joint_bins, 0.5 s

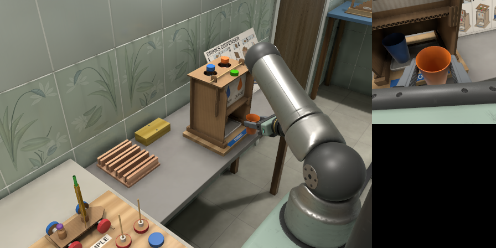R joints 33 74 -34 104 142 86 30, 468 -443 97, 93 -17 -34, -18 -98 0, 52. Torso joints 590. Base. Camera -72 580 881, 54 -62 -58, -76 -65 0

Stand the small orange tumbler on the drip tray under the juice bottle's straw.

129 128 128 125 129 125 129 116 128 128 128 128
